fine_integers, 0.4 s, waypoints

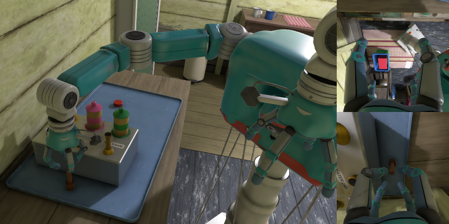R 610 -279 113, 0 -1 -100, 99 -10 0, 35, tips 0 -24 123, 24 0 123, 0 24 123, -24 0 124. L 391 154 382, -1 0 -100, 0 -100 0, 126, tips 0 73 123, 73 0 123, 0 -73 123, -73 0 123. Base. Camera 768 274 679, -55 -61 -57, -79 60 12
60957,-27895,11333,23317,20998,-78,3501,0,-2409,12318,2382,0,12321,0,2433,12348,-2367,0,12350,39091,15363,38219,31406,-55,-82,12610,0,7272,12312,7279,0,12308,0,-7278,12309,-7280,0,12308,0,0,0

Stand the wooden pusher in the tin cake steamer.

60858,-27956,9650,23322,20995,-76,2508,0,-1909,12318,1882,0,12321,0,1833,12348,-1767,0,12350,39101,15359,38208,31407,-56,-70,12610,0,7273,12311,7280,0,12308,0,-7278,12309,-7280,0,12308,9,0,0
